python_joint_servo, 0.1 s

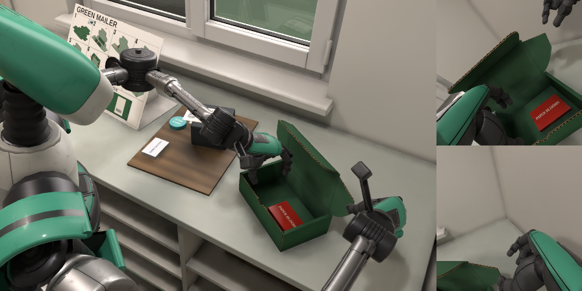R joints 117 63 -114 94 106 -24 49, 644 -216 969, 14 71 -69, 98 -19 0, 24, tips 15 19 124, 15 74 126, 6 43 74, -10 40 66, -21 39 59. L joints 89 28 -83 109 36 -85 78, 544 -8 906, 15 0 -99, -99 5 -15, 62, tips 15 -8 124, 23 -85 125, 6 -85 125, -10 -40 66, -21 -39 59. Torso joints 199. Base. Camera 136 -596 1618, 31 68 -66, 91 -41 1
right.servo_j([2.042, 1.108, -1.997, 1.636, 1.855, -0.420, 0.850])
right.gripper.move(0.024)
right.move_thumb(0.015, 0.019, 0.124)
right.move_index(0.015, 0.074, 0.126)
right.move_middle(0.006, 0.043, 0.074)
right.move_ring(-0.010, 0.040, 0.066)
right.move_little(-0.021, 0.039, 0.059)
left.servo_j([1.551, 0.481, -1.452, 1.900, 0.636, -1.479, 1.356])
left.gripper.move(0.062)
left.move_thumb(0.015, -0.008, 0.124)
left.move_index(0.023, -0.085, 0.125)
left.move_middle(0.006, -0.085, 0.125)
left.move_ring(-0.010, -0.040, 0.066)
left.move_little(-0.021, -0.039, 0.059)
torso.move(0.199)
base.move(0.000, 0.000, 0.000)

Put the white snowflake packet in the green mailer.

right.servo_j([2.045, 1.110, -1.998, 1.639, 1.852, -0.421, 0.853])
right.move_thumb(0.015, 0.020, 0.124)
left.servo_j([1.545, 0.723, -1.420, 2.037, 0.733, -1.363, 1.215])
left.move_little(-0.021, -0.039, 0.060)
